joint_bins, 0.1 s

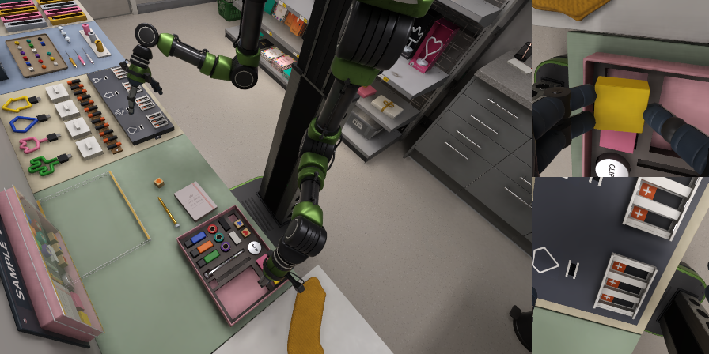R joints 32 -6 117 34 -90 124, 422 -360 958, 0 0 -100, -87 -50 0, 126, tips 0 -75 146, 12 74 147, -12 74 147. L joints 43 -10 115 18 -82 143, 337 436 915, -19 -2 -98, 98 9 -19, 35, tips 0 26 145, 12 -26 147, -12 -26 146. Torso joints 730. Base. Camera 612 554 1730, -43 -41 -80, -83 54 16

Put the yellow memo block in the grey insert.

128 128 128 128 128 128 255 128 128 128 128 128 128 128 128 128 126 128 124 126 130 129 42 128 128 128 128 128 128 128 128 128 128 128 128 128
